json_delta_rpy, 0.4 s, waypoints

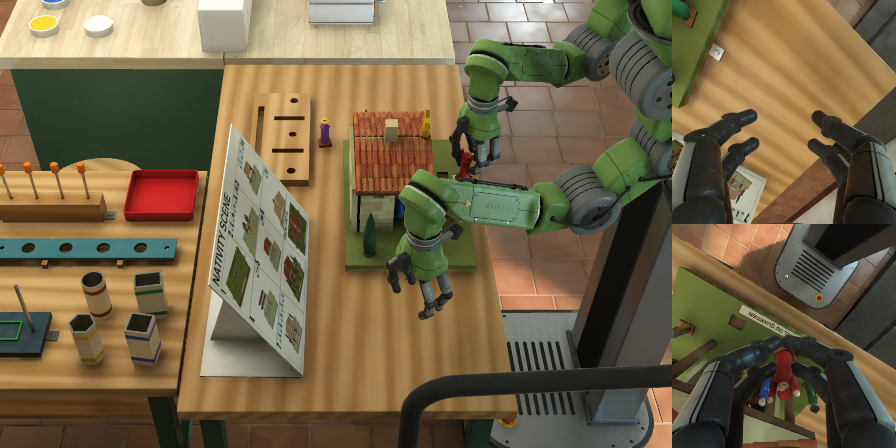R 291 -62 145, 1 0 -100, -53 85 0, 0, tips 18 -9 144, 18 6 143, -18 15 146, -18 -16 146. L 430 285 125, 0 0 -100, -57 82 1, 60, tips 19 38 147, 18 -38 147, -18 -38 146, -18 37 146. Base. Camera 594 1335 1383, -1 -70 -71, -100 1 1

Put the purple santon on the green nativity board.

{"right": {"position": {"x": 12.1, "y": -51.6, "z": -30.6}, "rotation": {"roll": 0.1, "pitch": 0.2, "yaw": -32.4}, "thumb": {"thumb_x": 0.0, "thumb_y": 0.4, "thumb_z": -0.1}, "index": {"index_x": 0.0, "index_y": -0.6, "index_z": -0.5}, "middle": {"middle_x": 0.0, "middle_y": -8.8, "middle_z": -3.0}, "ring": {"ring_x": 0.0, "ring_y": 9.0, "ring_z": -3.7}}, "left": {"position": {"x": 0.2, "y": 0.4, "z": -0.1}, "thumb": {"thumb_x": 0.0, "thumb_y": 0.7, "thumb_z": 0.0}, "index": {"index_x": 0.0, "index_y": 0.4, "index_z": 0.0}, "middle": {"middle_x": 0.0, "middle_y": 0.1, "middle_z": 0.0}, "ring": {"ring_x": 0.0, "ring_y": -0.1, "ring_z": 0.0}}, "base": {"forward": -0.2, "left": 0.0, "turn_left": 0.0}}
